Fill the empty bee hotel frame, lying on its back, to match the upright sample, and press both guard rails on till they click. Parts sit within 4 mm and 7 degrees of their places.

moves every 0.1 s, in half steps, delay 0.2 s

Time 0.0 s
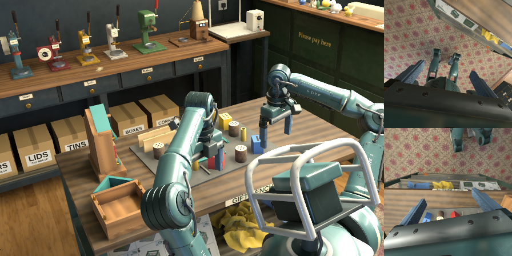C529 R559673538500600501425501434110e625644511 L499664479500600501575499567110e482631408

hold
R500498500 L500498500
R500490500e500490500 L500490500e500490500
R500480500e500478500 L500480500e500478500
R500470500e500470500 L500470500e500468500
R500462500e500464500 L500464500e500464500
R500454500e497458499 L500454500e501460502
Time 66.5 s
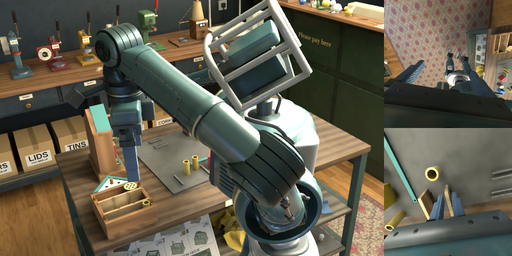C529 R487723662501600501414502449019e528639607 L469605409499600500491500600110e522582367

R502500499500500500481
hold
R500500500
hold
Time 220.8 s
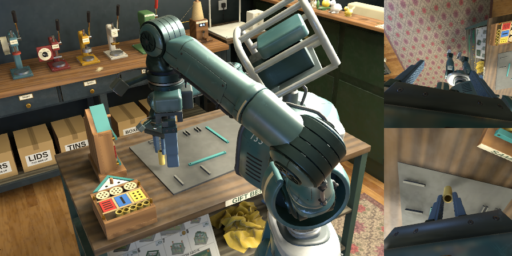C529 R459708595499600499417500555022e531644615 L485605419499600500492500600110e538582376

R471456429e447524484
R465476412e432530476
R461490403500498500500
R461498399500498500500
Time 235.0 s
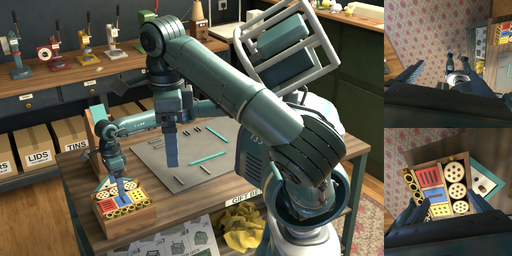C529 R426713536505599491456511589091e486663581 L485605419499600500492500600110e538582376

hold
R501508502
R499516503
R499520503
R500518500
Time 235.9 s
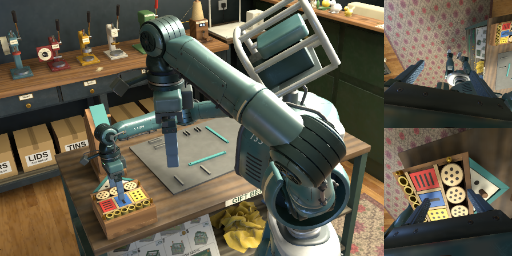C529 R426718536505599491456510589091e486665581 L485605419499600500492500600110e538582376

R500500496
R502500495
R503500496
hold
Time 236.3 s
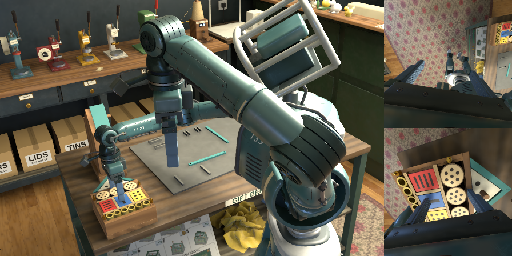C529 R426718535505599491456510589091e486665580 L485605419499600500492500600110e538582376

R503500501
R505500502
R508500503
R508500503
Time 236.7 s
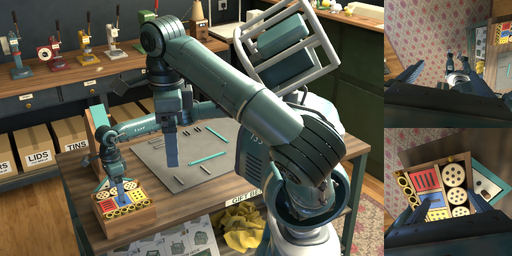C529 R426718536505600491456510589091e486665581 L485605419499600500492500600110e538582376

hold
hold
R499500503
R498498505
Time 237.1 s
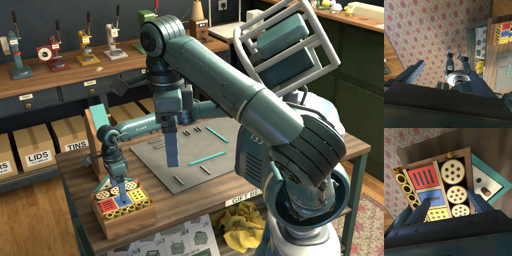C529 R427718536505600491456510589091e487665582 L485605419499600500492500600110e538582376

R498494505
R498486501
R499476498
R501468497
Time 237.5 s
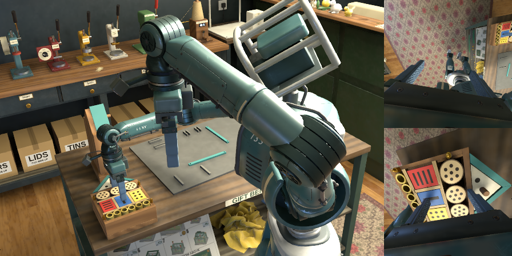C529 R427718537505599491456510589091e487665582 L485605419499600500492500600110e538582376

R502478499
R500492500
hold
hold
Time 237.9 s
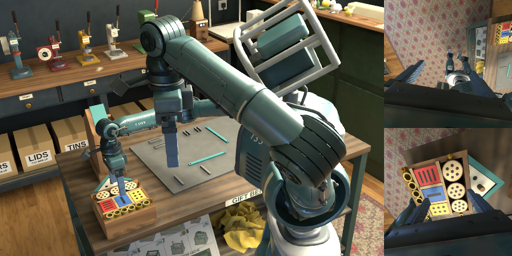C529 R427713536505599491456510589091e486663582 L485605419499600500492500600110e538582376

R511490513502504499460
R521482530502510499460
R536486554500518500460
R549494572500524500460
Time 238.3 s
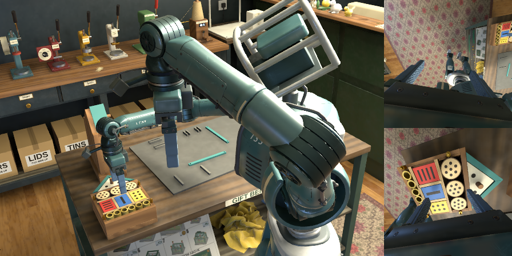C529 R429710539505600492459509591079e488662585 L485605419499600500492499600110e538582376

R558498581500528500460
R563500585502530499462
R563502587502530499500
R561502586502530499500
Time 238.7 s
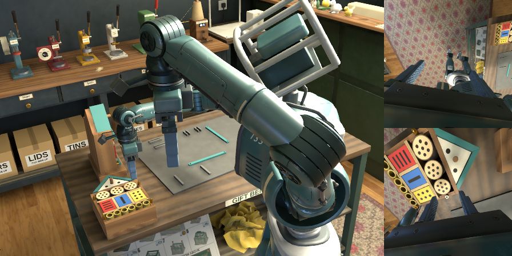C529 R443709559502600492481508598039e503660600 L485605419499600501492499600110e538582376

R561502586502530499500
R562502588502530499500
R562502588502530499500
R561502586502530499500
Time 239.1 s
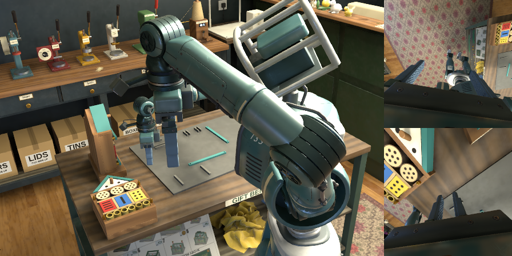C529 R457710578500600493503507600023e522651612 L485605419499600501492499600110e538582376

R563502587502530499500
R563502587502530499500
R561502586501530497500
R561502586501530497500
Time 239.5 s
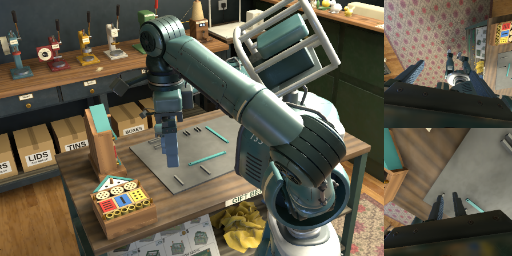C529 R469710594499600495523505597023e540637616 L485605419499600500492499600110e538582376

R562500588502530499500
R562500588502530499500
R562502588502530499500
R562502588502530499500
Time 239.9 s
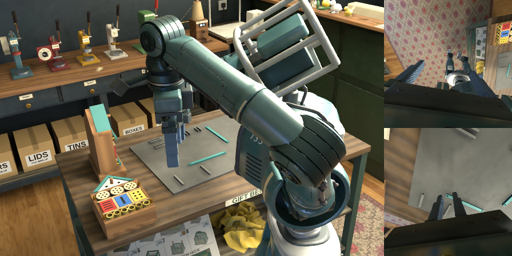C529 R484709616498600496547504588023e552624615 L485605419499600500492499600110e538582376

R562502588502530499500e533478490
R561502586501530497500e530488492
R561502586501530497500
R562502588502530499500
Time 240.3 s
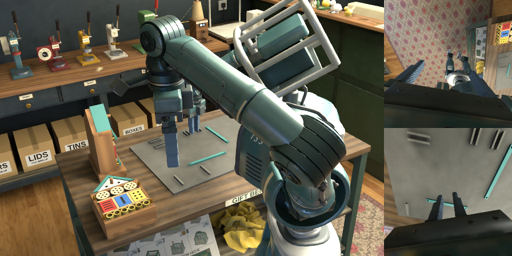C529 R496710632498600498564503577023e559619613 L485605419499600500492499600110e538582376

R562504588502530499500
R561508586503530496500
R555526578503526496500
R546544566502522499500
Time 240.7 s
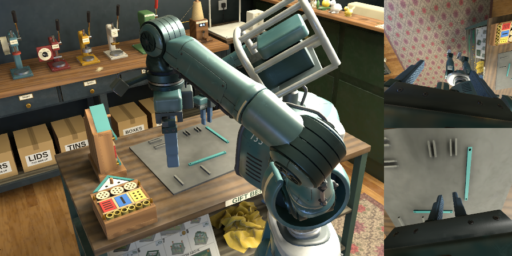C529 R512711654500600499581501558023e561618612 L485605419499600500492499600110e538582376

R528548542502514499500
R511544517502506499500
R501526502
hold
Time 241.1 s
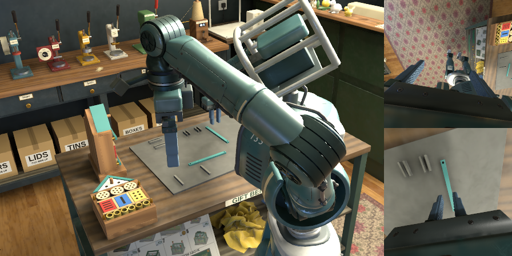C529 R517720661500600500586500551023e558623614 L485605419499600500492499600110e538582376

hold
R500500500
hold
R500514500
R503538501
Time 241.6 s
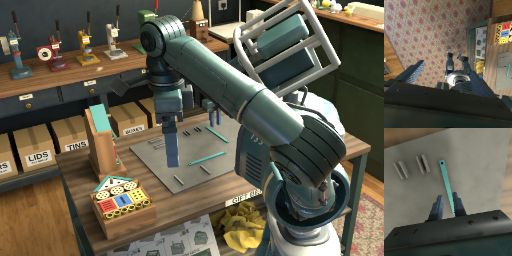C529 R517721661500600500586500551023e557624614 L485605419499600500492500600110e538582376

R504552503503500501500
R501554502
R500538500
R500516500
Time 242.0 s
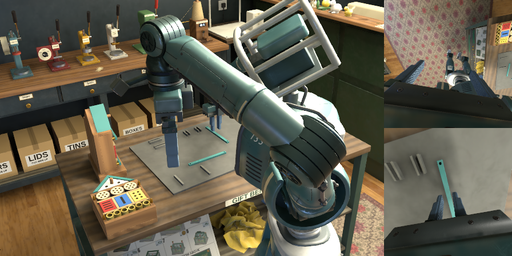C529 R518731661500600501586500551023e554628615 L485605419499600500492500600110e538582376

hold
R500500500500500500477
hold
hold
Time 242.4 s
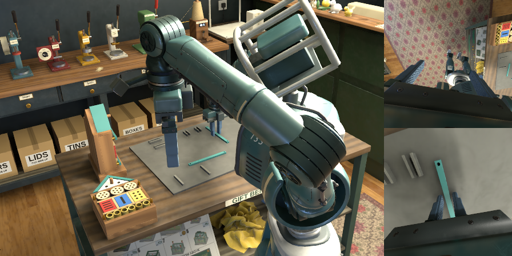C529 R518733661500600501586500551023e553629616 L485605419499600500492499600110e538582376

hold
hold
hold
R500498500
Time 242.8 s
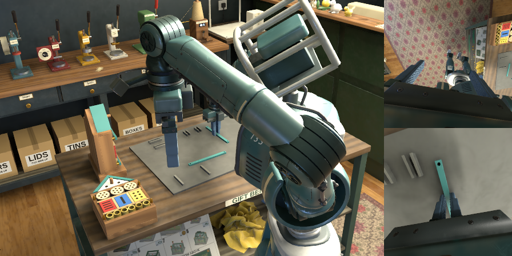C529 R518733662500600501586500551011e553629616 L485605419499600500492500600110e538582376

R500480500e515496499
R500458500
R497438495500498500500
R491428487500494500500
R479428470500490500500
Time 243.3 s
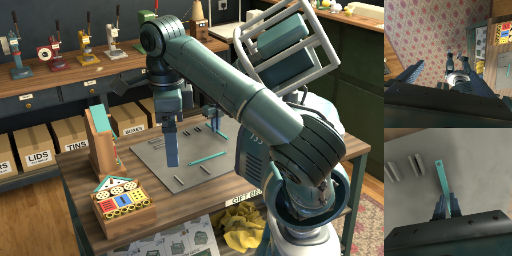C529 R517725661500600501586500552011e557626615 L485605419499600500492500600110e538582376

R466438454500484500500
R454460438499478498500
R445478425497474499500
R437492419498472501500
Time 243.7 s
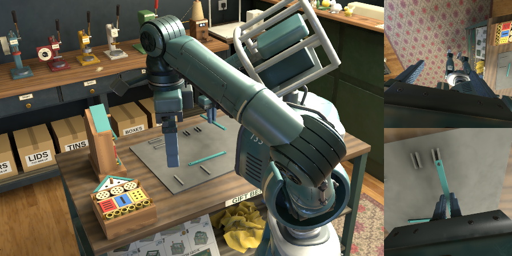C529 R508711649500600502577499563011e561618612 L485605419499600500492500600110e538582376

R436498416500470500500
R435502414500470500500e479516508
R435502414498470501500
R434500417498470501500
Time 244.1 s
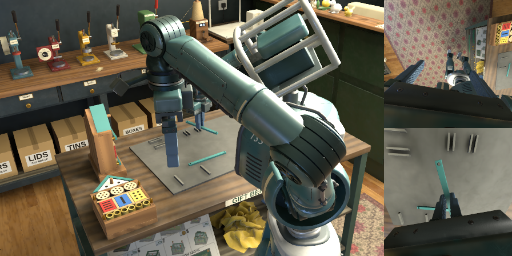C529 R496711633500600501564499577011e557619613 L485605419499600500492500600110e538582376

R436500416500470500500
R436500416500470500500
R435500414498470501500
R435502414498470501500
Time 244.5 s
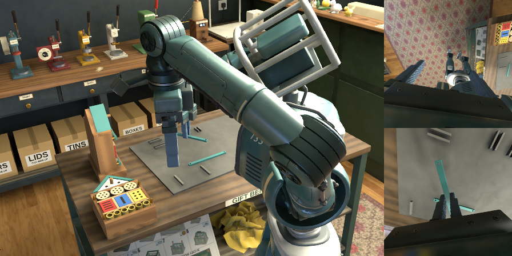C529 R481711615500600501544499590011e550626615 L485605419499600500492500600110e538582376

R436500416501470502500
R434500417501470502500
R433500415500470500500
R434500417500470500500
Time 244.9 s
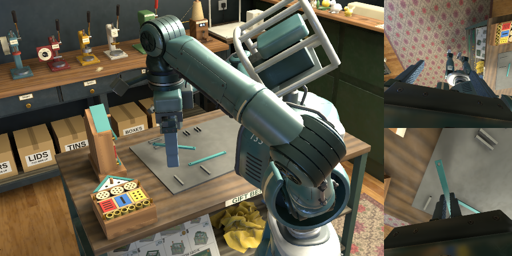C529 R465712594499600500521500598011e537639616 L485605419499600500492500600110e538582376

R434500417500470500500
R436500416500470500500
R435500414501470502500e416548457
R435500414501470502500
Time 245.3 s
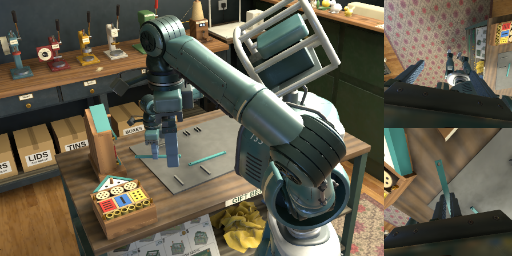C529 R451712576500600500498500600011e520655610 L485605419499600500492500600110e538582376

R434500417501470502500
R436502416500470500500
R436500416500470500500
R436500416501470502500
